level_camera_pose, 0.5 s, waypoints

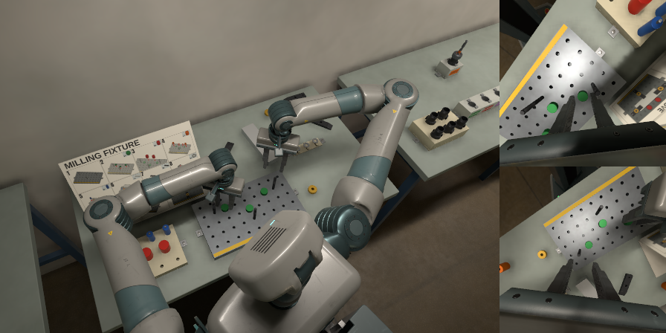R 121 979 648, 0 100 -1, -97 0 24, 47. L -48 1072 545, 0 100 0, -97 0 25, 38. Base. Camera 1136, 3 83 55, 100 -4 0
R530745412500600499403500524047 L488768386500600500403500525038 B500500500

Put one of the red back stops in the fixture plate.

R525745409 L476744378500600500403500524041
